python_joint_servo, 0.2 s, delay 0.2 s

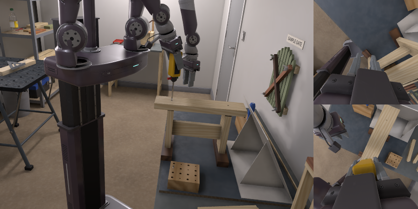R joints -48 2 33 104 19 19 -32, 319 139 1270, 18 36 -91, 89 -45 0, 46. L joints 30 1 55 108 1 16 39, 290 321 1131, 1 0 -100, 94 -35 1, 30. Torso joints 964. Base. Camera 877 -829 1572, -51 76 -41, 82 58 6
right.servo_j([-0.843, 0.040, 0.573, 1.812, 0.334, 0.328, -0.558])
right.gripper.move(0.046)
left.servo_j([0.520, 0.025, 0.956, 1.879, 0.012, 0.275, 0.685])
left.gripper.move(0.030)
torso.move(0.964)
base.move(0.000, 0.000, 0.000)

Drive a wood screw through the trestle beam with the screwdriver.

right.servo_j([-0.846, 0.055, 0.588, 1.811, 0.341, 0.304, -0.557])
right.gripper.move(0.036)
left.servo_j([0.520, 0.026, 0.954, 1.877, 0.012, 0.278, 0.686])
